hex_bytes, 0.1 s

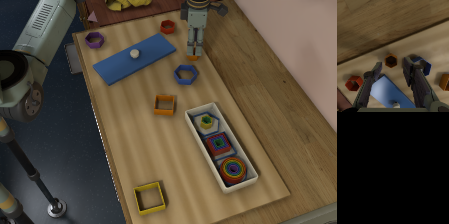R 85 743 825, 0 100 -1, -4 -1 -100, 54. Base. Camera 1727, 0 80 60, 100 -1 0

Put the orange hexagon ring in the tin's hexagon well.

8047F48178037FE7E28D9800800800
